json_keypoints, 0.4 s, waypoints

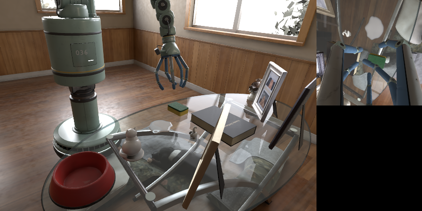R 545 275 686, 32 -3 -95, -72 64 -26, 62, tips 0 -41 192, 53 -17 191, -9 -12 175, -33 45 192, -39 -13 192. Camera 1206 -314 1013, -72 54 -44, 59 81 4
{"arm": {"points": [506.6, 279.0, 799.7, 574.3, 248.8, 696.7, 514.9, 301.1, 675.1], "thumb": [0.0, -41.4, 191.6], "index": [52.6, -17.1, 191.5], "middle": [-8.6, -11.8, 175.1], "ring": [-32.7, 45.0, 191.5], "little": [-39.4, -12.8, 191.5]}}

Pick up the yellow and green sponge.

{"arm": {"points": [492.5, 327.6, 734.1, 569.2, 309.9, 634.9, 504.3, 352.3, 610.4], "thumb": [0.0, -41.6, 191.8], "index": [52.5, -17.0, 191.4], "middle": [-8.5, -11.7, 175.8], "ring": [-33.2, 45.5, 191.6], "little": [-39.8, -12.9, 192.0]}}
